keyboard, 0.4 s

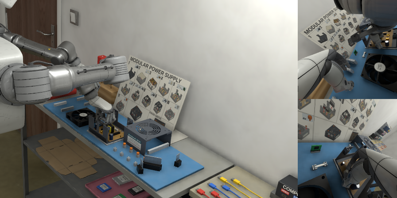R -128 893 1675, 0 100 0, 97 0 -24, 1, tips 18 38 122, 19 63 124, 7 48 71, -11 46 63. L -236 813 1851, 0 100 0, -100 0 -6, 44, tips 14 -21 134, 25 -81 135, 7 -81 136, -11 -43 71. Base. Camera 922, 4 41 91, 100 -9 0

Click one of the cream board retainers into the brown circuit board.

R> z3 thumb 0 -3 1 index 0 4 1
